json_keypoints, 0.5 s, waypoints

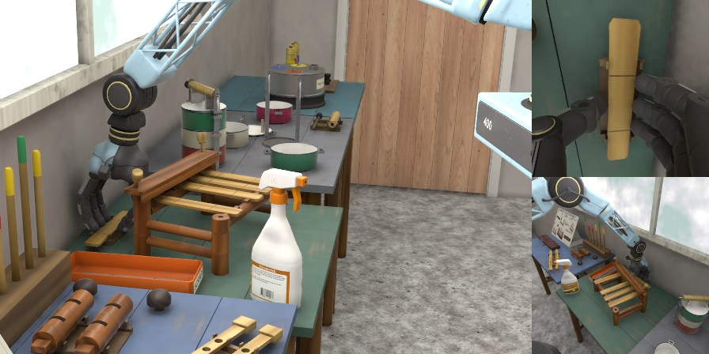R 816 -401 32, 16 -6 -98, 93 -34 17, 28, tips 0 -27 176, 30 24 178, 0 24 178, -30 25 178. Camera 698 1229 654, -12 -94 -31, -99 11 3
{"arm": {"points": [796.7, -393.5, 150.6, 794.2, -392.7, 28.3, 838.2, -408.8, 36.6], "thumb": [0.0, -26.8, 176.0], "index": [30.3, 24.5, 178.2], "middle": [0.0, 24.2, 177.7], "ring": [-30.3, 24.6, 178.3]}}

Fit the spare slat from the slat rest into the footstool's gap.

{"arm": {"points": [798.8, -394.6, 156.2, 784.2, -389.5, 34.8, 828.8, -405.8, 38.1], "thumb": [0.0, -26.7, 176.0], "index": [30.3, 25.0, 178.2], "middle": [0.0, 24.2, 177.5], "ring": [-30.3, 24.7, 178.5]}}
